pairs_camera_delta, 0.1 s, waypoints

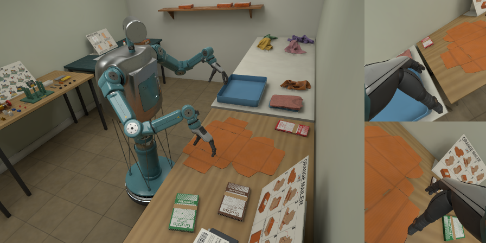R 115 142 1226, -3 80 59, 79 38 -47, 96, tips 15 -12 123, 21 106 124, 4 106 125. L 253 -284 1683, -8 92 39, -92 -22 33, 96, tips 15 12 123, 21 -106 124, 4 -106 125. Base. Camera 1686, -9 -83 -55

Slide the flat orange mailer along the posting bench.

R: position x=+0 y=+1 z=+0 rotation rx=+0.1 ry=+0.0 rz=+0.0 thumb thumb_x=+0 thumb_y=+0 thumb_z=+0 index index_x=+0 index_y=+0 index_z=+0 middle middle_x=+0 middle_y=+0 middle_z=+0 | L: position x=+25 y=+80 z=-42 rotation rx=+0.9 ry=+2.0 rz=+3.6 | base forward=+0 left=+0 turn_left=+0.0
